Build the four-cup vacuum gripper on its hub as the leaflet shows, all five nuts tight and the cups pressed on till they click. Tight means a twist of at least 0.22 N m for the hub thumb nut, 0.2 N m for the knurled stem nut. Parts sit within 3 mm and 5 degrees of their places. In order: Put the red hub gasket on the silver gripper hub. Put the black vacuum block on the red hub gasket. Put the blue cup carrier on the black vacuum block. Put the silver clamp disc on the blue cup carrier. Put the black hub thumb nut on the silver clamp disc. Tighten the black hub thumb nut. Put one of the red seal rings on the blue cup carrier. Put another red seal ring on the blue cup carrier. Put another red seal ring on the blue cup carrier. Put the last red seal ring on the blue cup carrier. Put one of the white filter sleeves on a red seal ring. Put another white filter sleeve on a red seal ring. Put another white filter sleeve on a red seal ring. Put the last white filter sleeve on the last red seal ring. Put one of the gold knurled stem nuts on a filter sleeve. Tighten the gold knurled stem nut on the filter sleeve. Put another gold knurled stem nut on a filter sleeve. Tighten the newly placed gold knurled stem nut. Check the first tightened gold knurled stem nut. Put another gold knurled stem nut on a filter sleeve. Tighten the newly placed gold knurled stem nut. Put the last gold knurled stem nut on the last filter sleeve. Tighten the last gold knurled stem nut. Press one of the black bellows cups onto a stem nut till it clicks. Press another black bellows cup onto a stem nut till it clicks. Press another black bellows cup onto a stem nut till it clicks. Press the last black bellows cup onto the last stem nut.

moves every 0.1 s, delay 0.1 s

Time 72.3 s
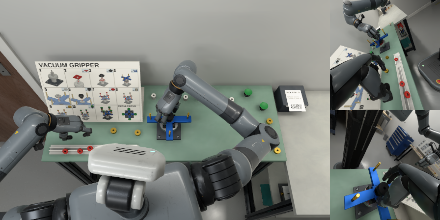C563 R502746370500600500431500428051t517513623i527580625m506580624r487540567e581709331 L414742348500600500406500465023t517481608i526426609m506457575r487460566e357690259

hold
hold
hold
Rt500505500i500495500m500495500
hold
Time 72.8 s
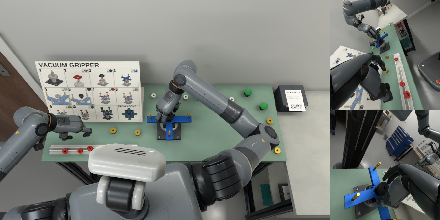C563 R502746370500600500431500428050t517513623i527580625m506580624r487540567e581709331 L414742348500600500406500465023t517481608i526426609m506457575r487460566e357690259

Ri500495500m500495500
Rt500504500i500495500m500495500
Rt500504500i500495500m500495500
Ri500495500m500495500
Rt500504500i500495500m500495500
